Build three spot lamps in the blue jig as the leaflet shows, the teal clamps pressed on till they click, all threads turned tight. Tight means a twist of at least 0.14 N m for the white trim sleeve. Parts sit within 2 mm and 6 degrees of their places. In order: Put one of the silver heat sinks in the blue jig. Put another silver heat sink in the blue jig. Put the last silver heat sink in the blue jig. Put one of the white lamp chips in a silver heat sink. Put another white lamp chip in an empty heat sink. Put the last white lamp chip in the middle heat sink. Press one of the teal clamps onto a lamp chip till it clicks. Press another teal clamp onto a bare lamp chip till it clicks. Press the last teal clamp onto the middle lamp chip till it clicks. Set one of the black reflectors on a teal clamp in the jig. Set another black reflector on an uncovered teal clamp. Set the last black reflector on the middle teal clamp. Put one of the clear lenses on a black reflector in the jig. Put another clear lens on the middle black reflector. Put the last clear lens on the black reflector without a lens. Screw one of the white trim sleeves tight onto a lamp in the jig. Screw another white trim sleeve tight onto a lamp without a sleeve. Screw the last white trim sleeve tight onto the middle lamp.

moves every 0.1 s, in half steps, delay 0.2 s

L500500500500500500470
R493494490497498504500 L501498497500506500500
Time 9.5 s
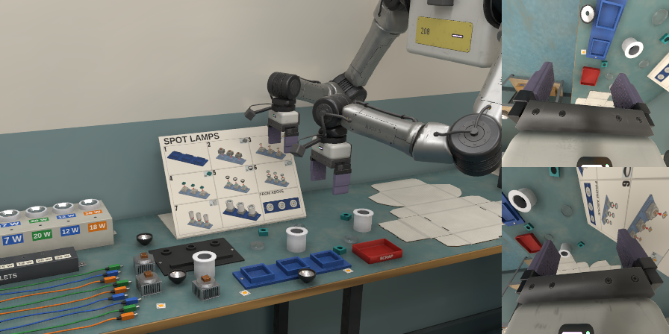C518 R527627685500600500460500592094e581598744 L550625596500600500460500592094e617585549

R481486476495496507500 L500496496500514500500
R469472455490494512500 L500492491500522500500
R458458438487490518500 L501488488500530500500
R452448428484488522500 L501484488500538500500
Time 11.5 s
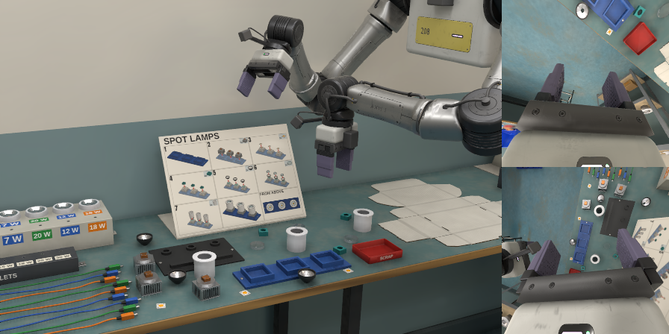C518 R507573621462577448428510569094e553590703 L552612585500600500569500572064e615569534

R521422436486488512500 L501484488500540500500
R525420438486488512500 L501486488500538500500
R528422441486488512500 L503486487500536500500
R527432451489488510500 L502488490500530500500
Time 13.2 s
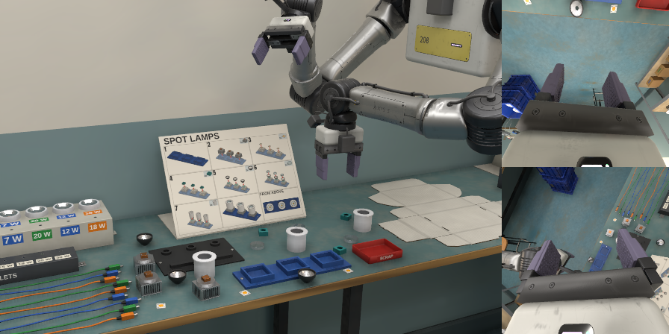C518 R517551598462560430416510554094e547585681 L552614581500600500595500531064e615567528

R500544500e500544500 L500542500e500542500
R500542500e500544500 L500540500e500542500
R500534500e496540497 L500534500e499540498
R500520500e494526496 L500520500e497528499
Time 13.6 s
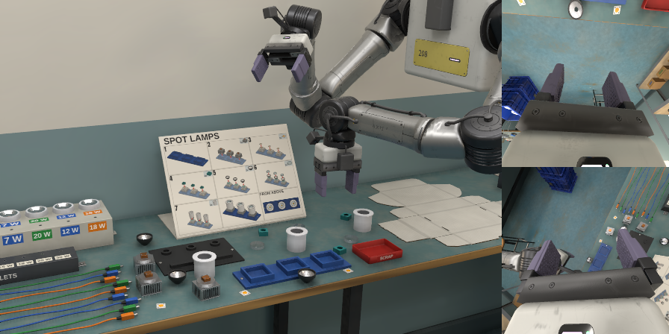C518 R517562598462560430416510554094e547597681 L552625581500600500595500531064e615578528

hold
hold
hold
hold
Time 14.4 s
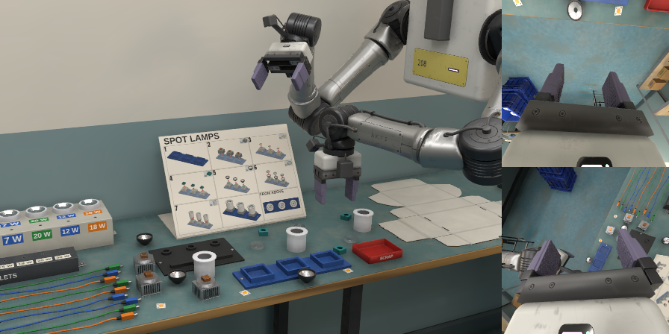C518 R517564598462560430416510554094e546600681 L552628581500600500595500531064e615582528

B537501465
B548502455
B557504447
B563507441
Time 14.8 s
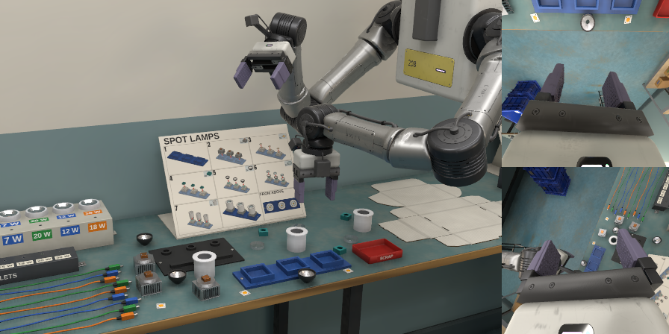C518 R500564605456560433421510561094e536600684 L533628584500600500598500522064e591582526

B567510437
B568513435
B567516436
B563519438
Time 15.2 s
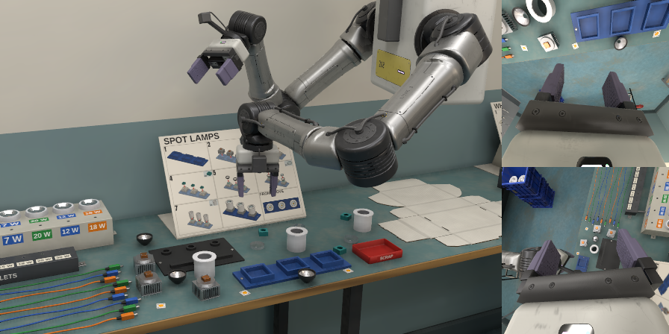C518 R469564617445560442433510574094e519600689 L498628591500600500600500504064e545582524

B557520444
B549518451
B539516460
B528514469
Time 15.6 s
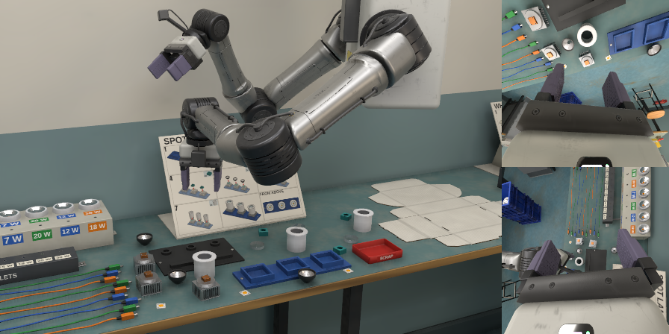C518 R443564629436560452446510584094e505600692 L468627599500600500599500488064e504582525

B517509481
hold
hold
hold
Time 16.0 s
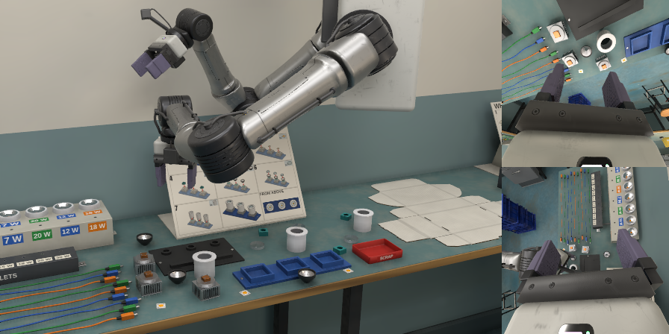C518 R435564635433560456451510587094e501600693 L458627602500600500598500482064e489582527

hold
hold
hold
hold
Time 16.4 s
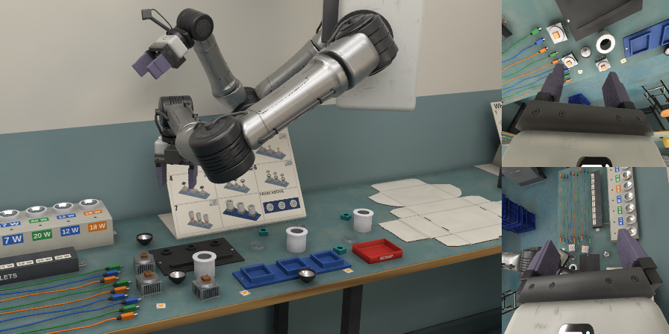C518 R436564635433560456451510587094e501600693 L459628602500600500598500482064e490582527

L491518500500494500500
L478540500500486500500
L463568503500478500500
L454584503500474500500
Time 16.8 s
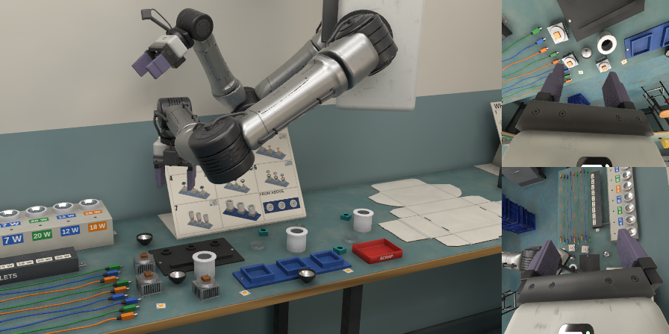C518 R436564635433560456451510587094e501600693 L457631602500600500599500487064e490583528

L450596503500472500500
L447598502500470500500
L445600503500468500500
L447596502501468502500
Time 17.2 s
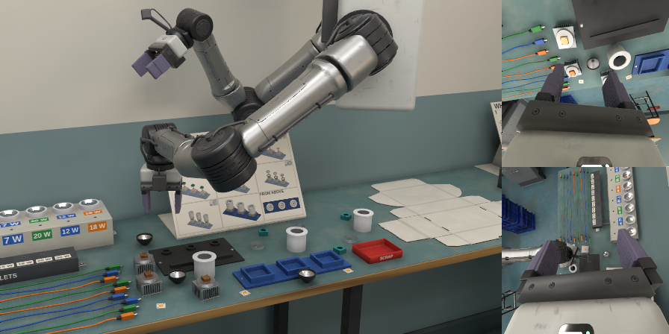C518 R436564634433560456451510587094e501600693 L447650603501600500600499506064e491590535

L454586503501474502500
L465572502501478502500
L479548502
L491526500
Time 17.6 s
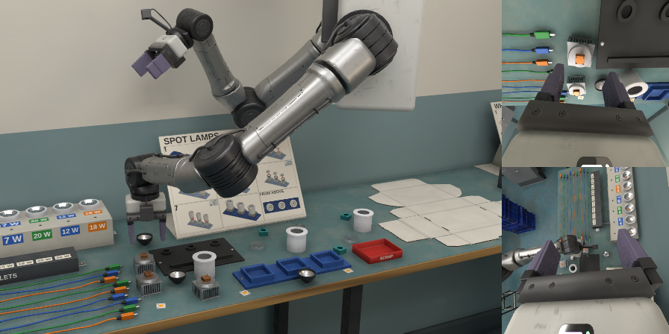C518 R436564635433560456451510587094e501600693 L439666603501600500597499523064e491595544

L497510499
hold
hold
L500514500500498500500
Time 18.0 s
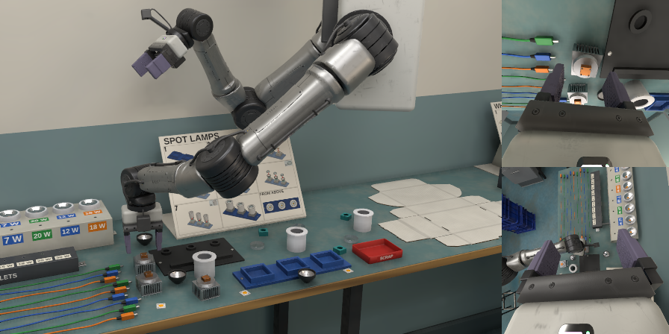C518 R436564634433560456451510587094e501600693 L437671603500600500596500526064e491598548

L500528500
L503540501
L501540502498498501500
L499536498
L500526500
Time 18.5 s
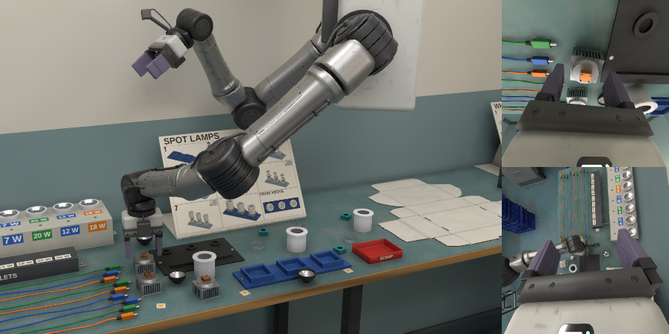C518 R436564635433560456451510587094e501600693 L437676603500600500596500527064e492599551

L502516499
hold
hold
L498498501500500500481
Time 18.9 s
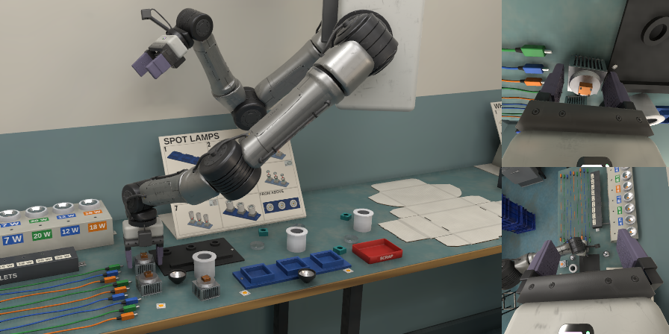C518 R436564635433560456451510587094e501600693 L437681603500600500596500528064e493601554

hold
hold
hold
hold
hold
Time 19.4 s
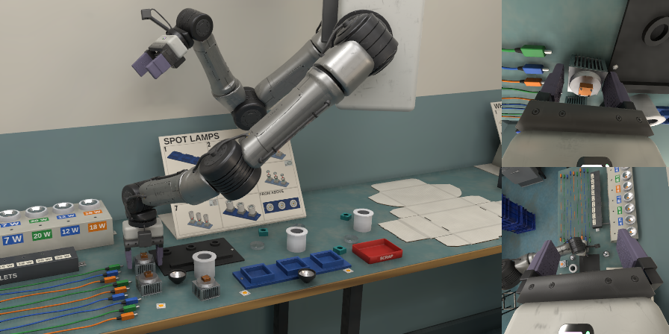C518 R436564635433560456451510587094e501600693 L437681603500600499596500528057e493601554

hold
hold
L500500500500500500494
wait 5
L502476499
L507450501e493482463
L524426499e495478442
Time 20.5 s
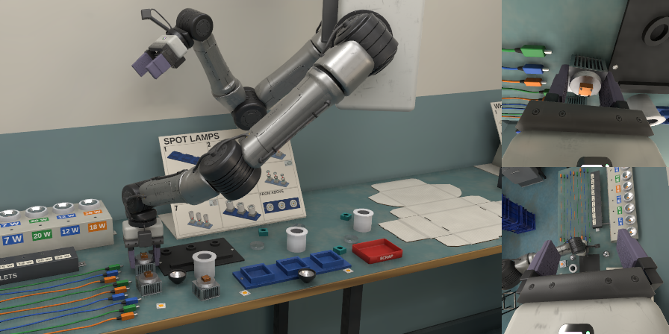C518 R436564635433560456451510587094e501600693 L437681603500600499596500528049e493601554

L549420500502498499500e506482432
L580440500502496499500e520494429
L603468500499496498500
L616490500499496498500
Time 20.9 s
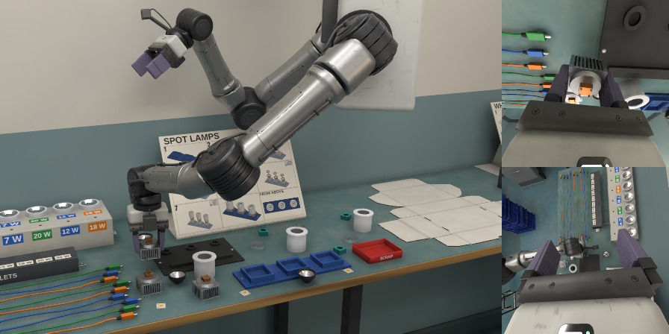C518 R436564635433560456451510587094e501600693 L442669603499600500596501529049e493598544

L619496501499494498500
L619500501
L619502501502496499500
L616502500502494499500
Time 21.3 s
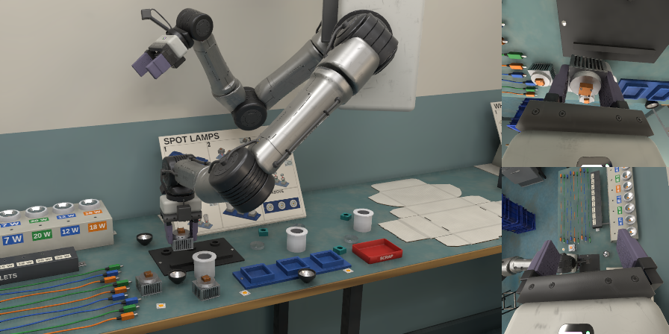C518 R436564635433560456451510587094e501600693 L467664603500600499595501532049e503601531

L616500500500494500500
L616500500500496500500
L617500501500496500500
L616500500499494498500
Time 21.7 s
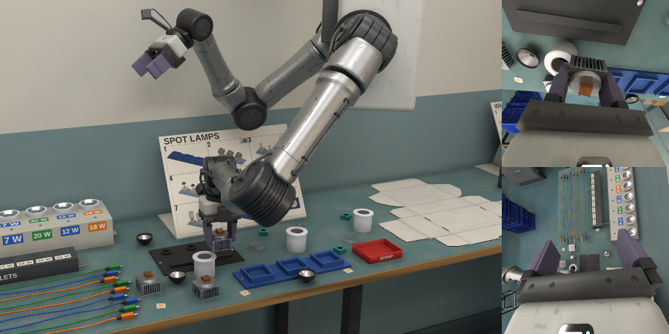C518 R436564634433560456451510587094e501600693 L491664604499600500593501536049e513606525

L616500500499494498500e545522491
L614504501e546522493
L610510501500496500500e550524497
L590530502500496500500
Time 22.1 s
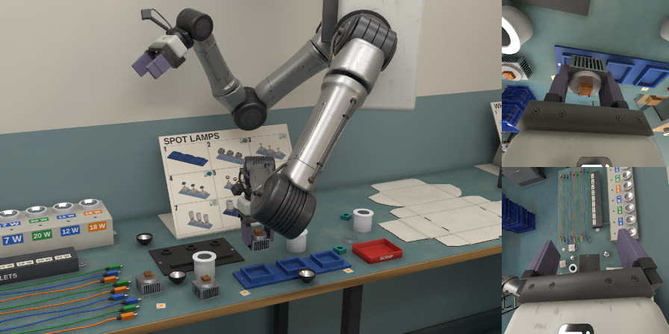C518 R436564635433560456451510587094e501600693 L512664604500600500592500539049e520609523

L562550503
L531548500
L511532499
hold
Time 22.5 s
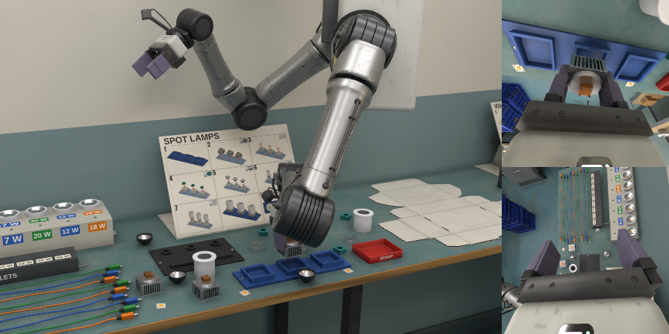C518 R436564635433560456451510587094e501600693 L530670604500600500591501541049e530614523

L498504501
hold
hold
L499500498
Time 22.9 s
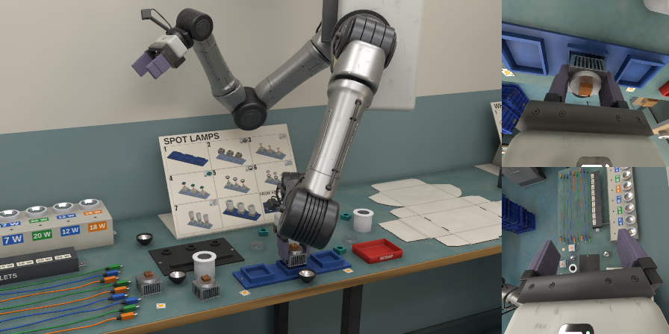C518 R436564635433560456451510587094e501600693 L531675604500600500591500541049e531615524

L499504498
L499512498
L500520500
L500522500
L500520500
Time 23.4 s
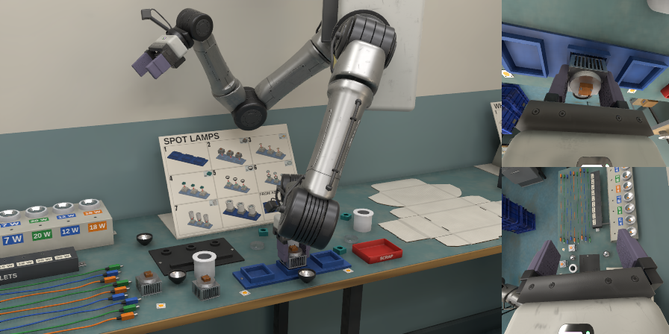C518 R436564635433560456451510587094e501600693 L531676604500600500591500541049e531615524

L500512500
hold
hold
L500500500
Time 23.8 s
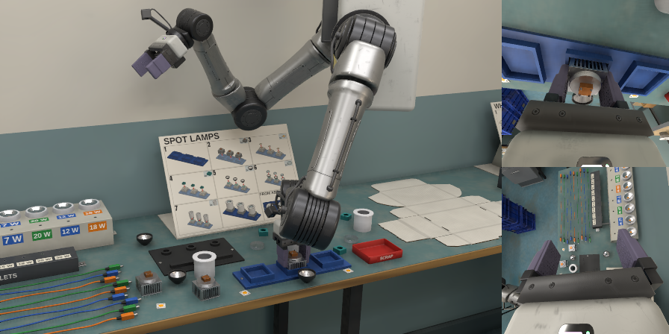C518 R436564635433560456451510587094e501600693 L531679604500600500591500541049e532616524

hold
hold
hold
L500500500500500500514
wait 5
L500492500
L497472499
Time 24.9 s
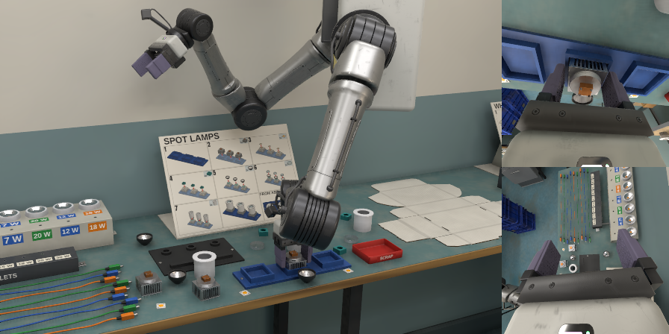C518 R436564635433560456451510587094e501600693 L531679604500600500591500541063e532616524

L485454492500498500500
L460444478500496500500
L434450462500496500500
L411470453500496500500
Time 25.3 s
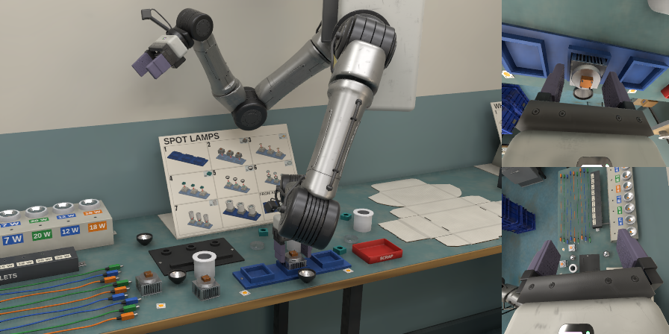C518 R436564635433560456451510587094e501600693 L530674604500600500591500541063e531614523

L404490447500494500500
L401500447500494500500
L401502445500494500500
L401500445500494500500
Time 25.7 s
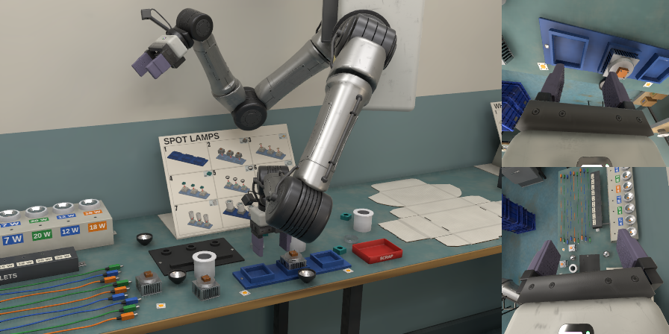C518 R436564635433560456451510587094e501600693 L512668593500600500589500545063e524604513

L401500445500494500500e472460476
L402500444500494500500
L409502447
L427508461500496500500
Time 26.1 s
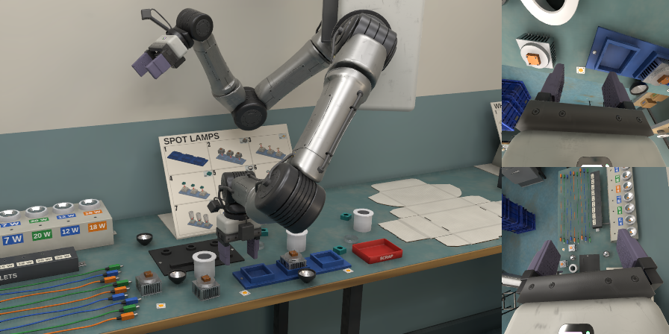C518 R436564635433560456451510587094e501600693 L492668582500600500588500548063e519596508

L448514472
L476514488
L493510495
hold
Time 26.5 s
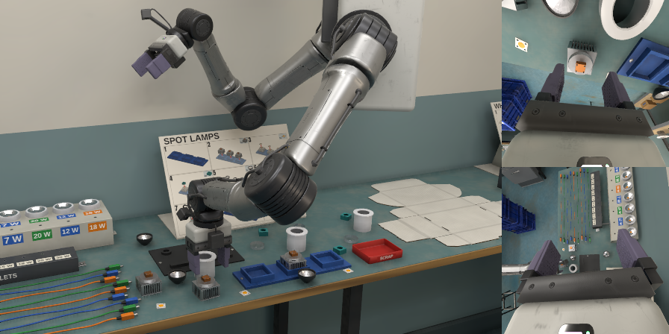C518 R436564635433560456451510587094e501600693 L478670574500600500586500550063e516594508

hold
hold
L500516500
L501530502500498500500
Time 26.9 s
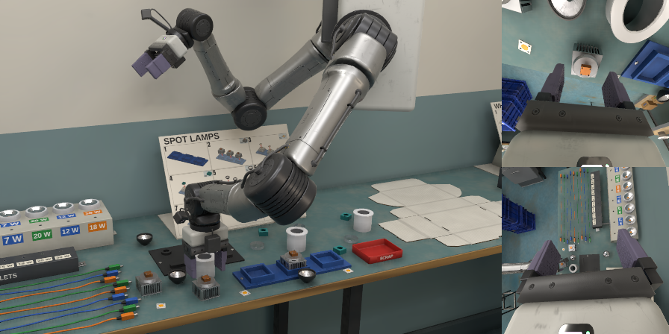C518 R436564635433560456451510587094e501600693 L478671574500600500586500550063e517595508

L503540501
L503540501
L502536499
L500528500
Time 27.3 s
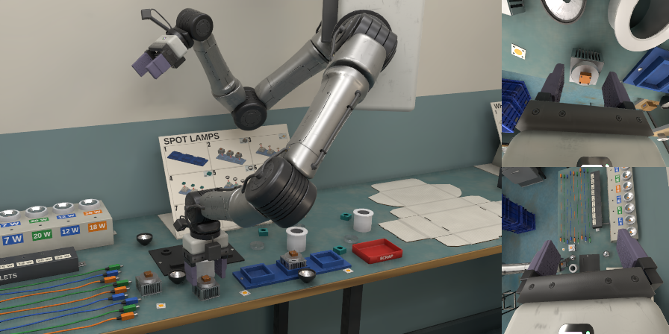C518 R436564635433560456451510587094e501600693 L478677574500600500586500551063e517597510

hold
L500506500
L499500498
L499500498500500500482
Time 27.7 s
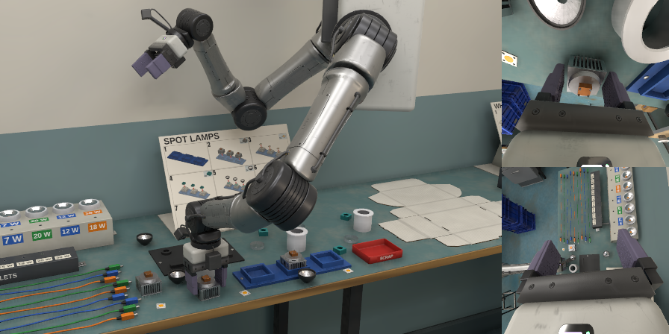C518 R436564635433560456451510587094e501600693 L478682574500600500586500551063e518599512

hold
L500500500
hold
hold
hold
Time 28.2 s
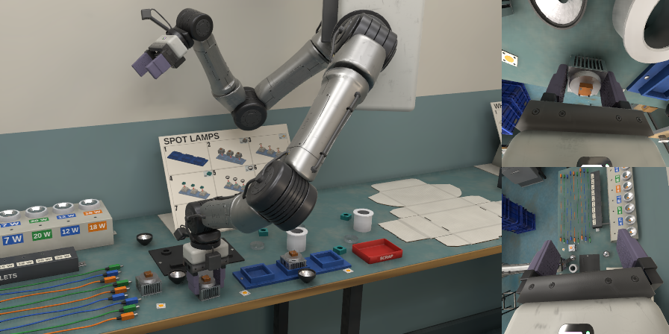C518 R436564635433560456451510587094e501600693 L478681574500600500586500551050e518599512

L500500500500500500494
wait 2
L503476501
L507452505
L524430517500502500500
L547428530500504500500
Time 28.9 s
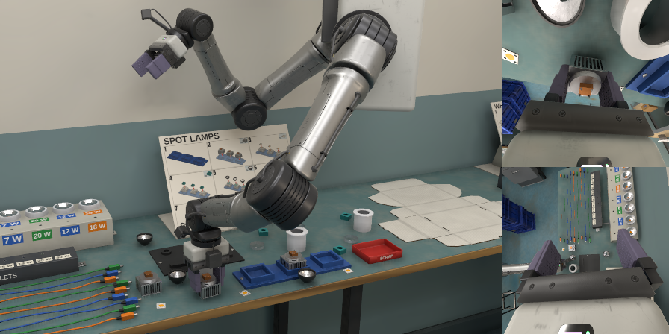C518 R436564635433560456451510587094e501600693 L479677574500600500586500551049e518597510

L571446547500508500500
L587474557500510500500
L597494563500510500500e509528522
L594504562500510500500
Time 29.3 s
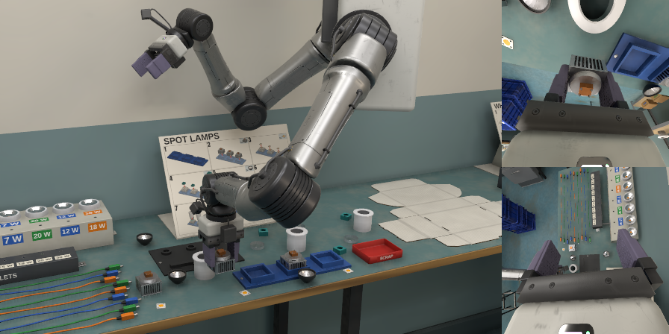C518 R436564634433560456451510587094e501600693 L491666582500600500588500547049e519598509

L576524549500508500500
L556542535501506497500
L530542519
L510528506500502500500
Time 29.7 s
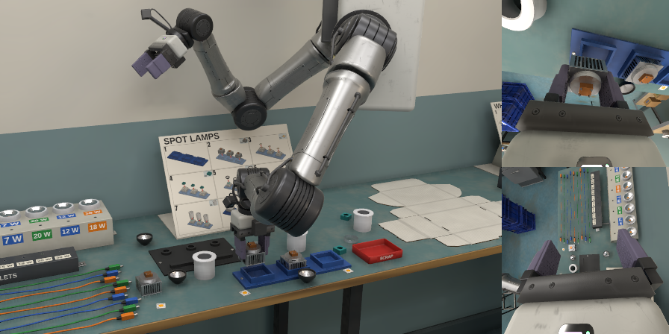C518 R436564635433560456451510587094e501600693 L506669592499600500591501542049e521603514

L500512500
L499504498
hold
hold
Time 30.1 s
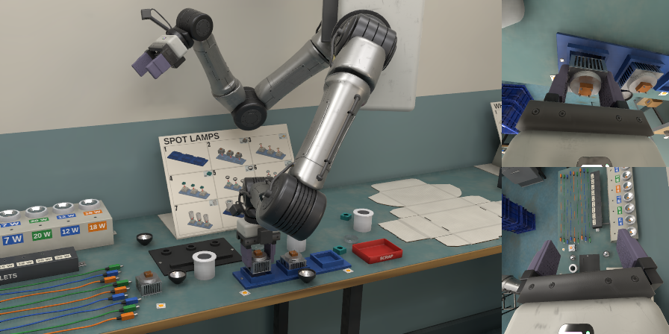C518 R436564635433560456451510587094e501600693 L509674594500600500591500541049e523606517

L500502500
L500506500
L500512500
L500518500
L500522500
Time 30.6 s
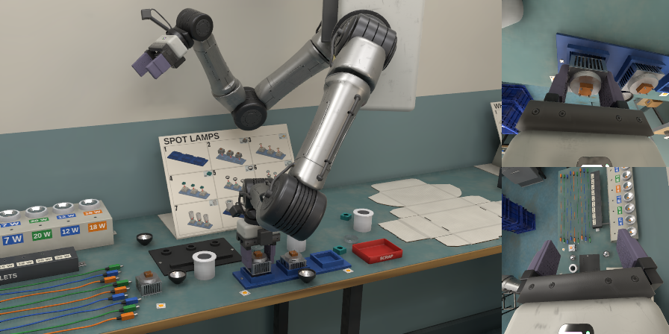C518 R436564635433560456451510587094e501600693 L509676594500600500591500541049e523607517

L500520500
L500512500
hold
L500502500
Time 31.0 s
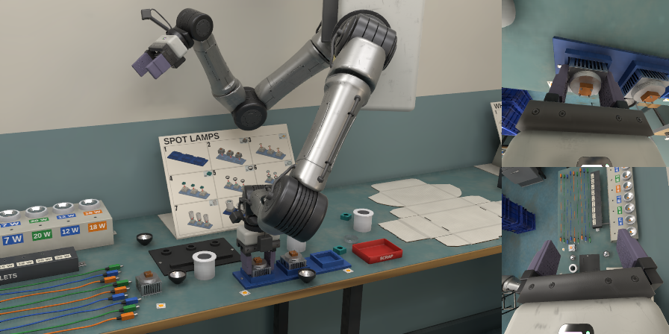C518 R436564635433560456451510587094e501600693 L509680594500600500591500541049e524608518

hold
L500500500
hold
hold
hold
L500500500500500500514
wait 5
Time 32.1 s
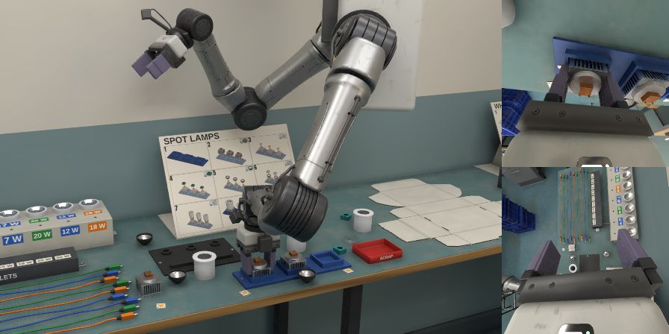C518 R436564635433560456451510587094e501600693 L509680594500600500591500541057e524608518

L500498500
L498484501
L496464500
L475448495
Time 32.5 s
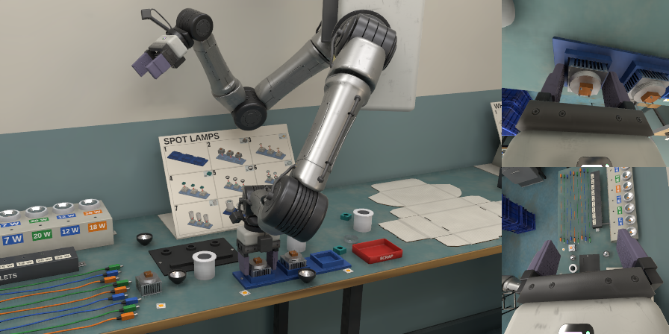C518 R436564635433560456451510587094e501600693 L509679594500600500591500541063e524608518

L449444488
L421458481500498500500
L406480478
L398496475
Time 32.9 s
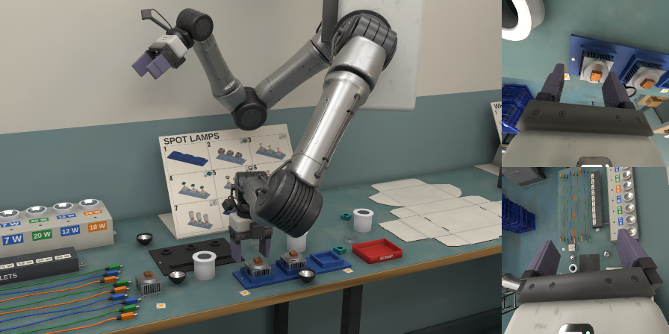C518 R436564635433560456451510587094e501600693 L502669592500600500591500541063e521604515

L396500476
L394500477500498500500
L396500476
L396500476
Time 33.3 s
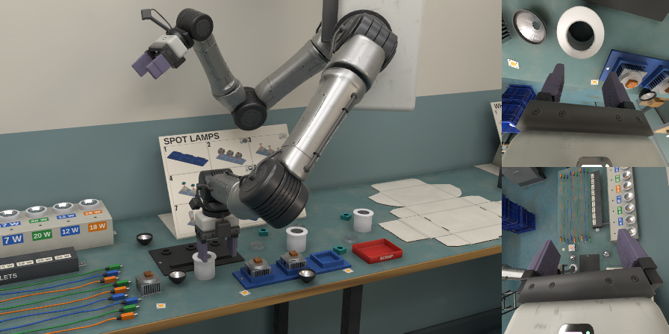C518 R436564635433560456451510587094e501600693 L479668587500600500591500542063e512599516

L396500476500498500500
L396500476e459482525
L399500477
L416504480
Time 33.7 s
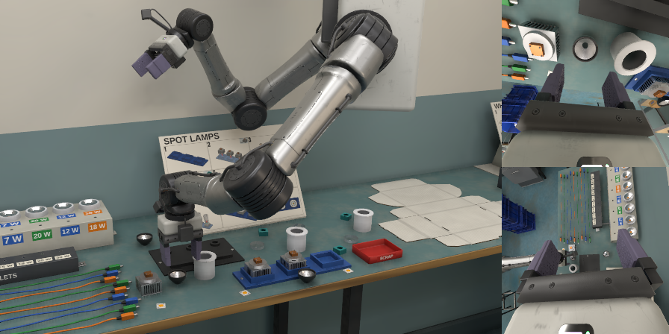C518 R436564635433560456451510587094e501600693 L457668582501600500590499543063e505596520

L439512486
L467516492
L487514497
hold
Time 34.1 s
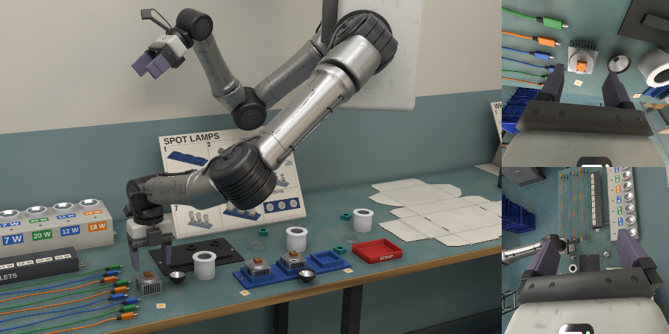C518 R436564635433560456451510587094e501600693 L444670578501600500590499543063e499595526

L500502500
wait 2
L500514500500498500500
L500530500
L501540502500498500500
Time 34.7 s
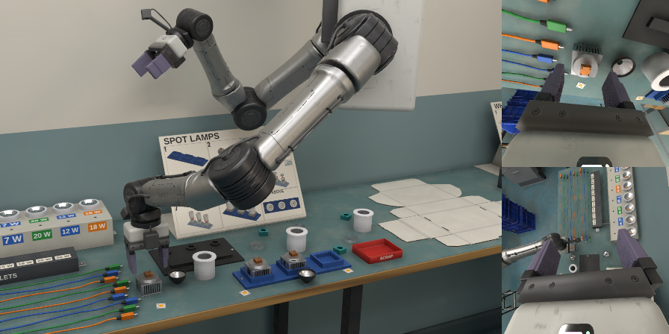C518 R436564635433560456451510587094e501600693 L443671578500600500590500543063e499595527

L501540502
L500536500
L500528500
L500516500
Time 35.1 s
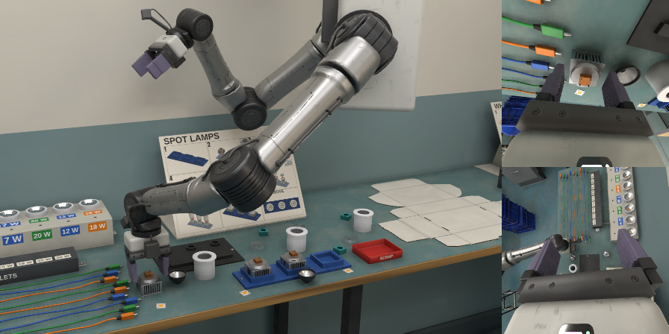C518 R436564635433560456451510587094e501600693 L444679578501600500590500545063e500598531

hold
hold
L500500500500500500482
hold
